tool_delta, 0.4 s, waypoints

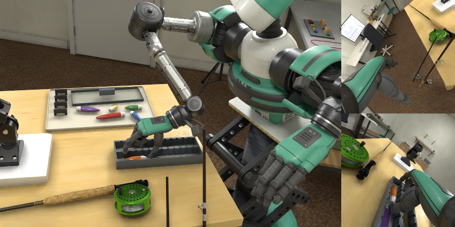R -41 652 838, -35 93 -9, -91 -36 -23, 45, tips 15 6 125, 15 88 125, 6 43 74, -10 40 66, -21 39 59. L 258 460 524, 0 100 -1, 88 0 48, 96, tips 15 12 123, 21 -106 124, 4 -106 125, -13 -107 122, -28 -104 102. Base. Camera 1428, 4 52 86, 100 -9 0

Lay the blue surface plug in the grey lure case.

R500519507500500500499t500500500i500501500m500500499r500500500l500500500 L500500500 B500500500
